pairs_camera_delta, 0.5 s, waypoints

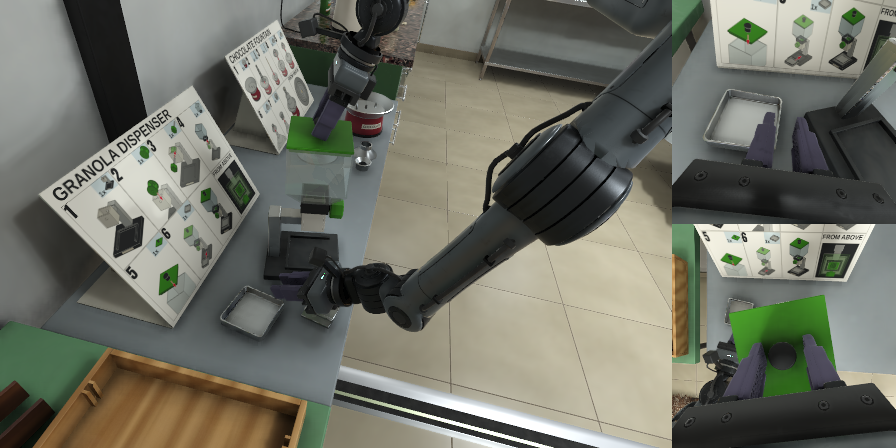R -25 -179 678, -45 67 59, -1 -66 75, 46. L -107 124 757, -85 7 51, 39 -58 72, 24. Base. Camera 667, 11 -74 -66

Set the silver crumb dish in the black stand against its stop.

R: position x=+26 y=-40 z=-24 | L: position x=-17 y=+21 z=+20 | base forward=+0 left=+0 turn_left=+0.0
